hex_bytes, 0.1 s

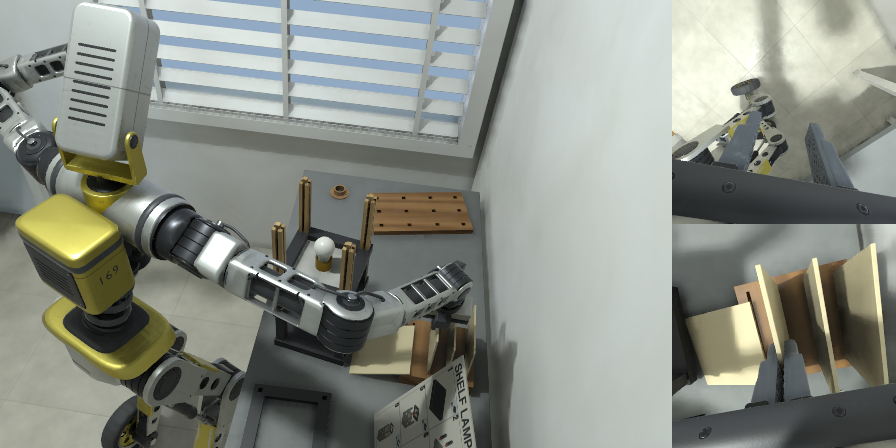R 282 1095 785, 4 98 20, 98 0 -18, 3. L -503 890 1226, 0 100 -1, 90 1 44, 46. Base. Camera 1245, 3 70 71, 100 -5 0

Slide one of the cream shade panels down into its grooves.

82E7E3722800800800FF4800800800800800800961800800800
